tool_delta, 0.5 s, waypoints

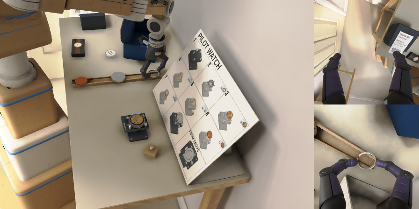R 50 819 979, 0 100 0, 71 0 70, 41, tips 0 -29 130, 0 28 131. L -355 610 1494, 0 100 0, 59 0 -80, 126, tips 0 75 146, 0 -74 147. Base. Camera 1693, 6 71 70, 100 -8 0

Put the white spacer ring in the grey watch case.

R500500495500500499483t500505499i500496498 L500500500500500500500 B500500500
